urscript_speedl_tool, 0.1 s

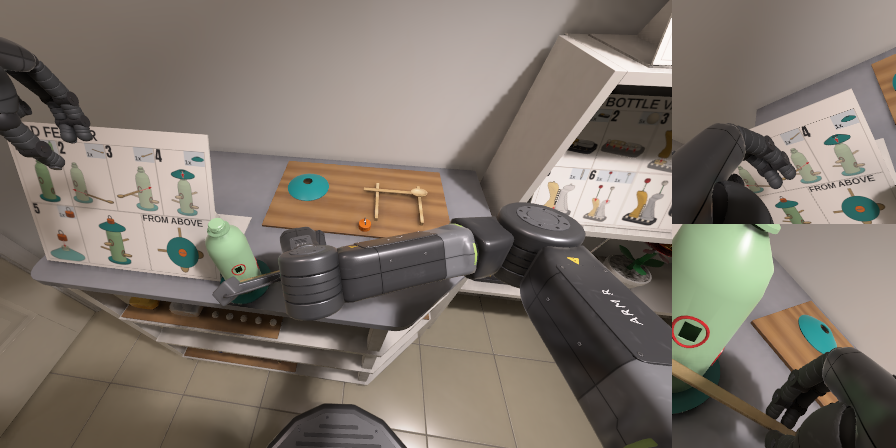R -77 442 274, -4 99 16, -24 -16 96, 6, tips 15 36 124, 24 57 125, 6 58 125, -10 42 57, -22 41 53. L -317 163 267, 0 100 0, 23 0 -97, 40, tips 15 -19 124, 24 -75 126, 7 -74 125, -10 -40 66, -21 -39 59. Base. Camera 506, 0 75 66, 100 0 0

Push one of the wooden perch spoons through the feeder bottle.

speedl(in_tool([0.007, 0.003, 0.001, 0.00, -0.03, 0.15]), a=5) # right
rq_move(255) # right
set_thumb([0.000, 0.000, 0.000]) # right
set_index([0.000, 0.000, 0.000]) # right
set_middle([0.000, 0.000, 0.000]) # right
set_ring([0.000, 0.000, 0.000]) # right
set_little([0.000, 0.000, 0.000]) # right
speedl(in_tool([0.000, 0.000, 0.000, 0.00, 0.00, 0.00]), a=5) # left
rq_move(149) # left
set_thumb([0.000, 0.000, 0.000]) # left
set_index([0.000, 0.000, 0.000]) # left
set_middle([0.000, 0.000, 0.000]) # left
set_ring([0.000, 0.000, 0.000]) # left
set_little([0.000, 0.000, 0.000]) # left
set_base([0.000, 0.000, 0.00])
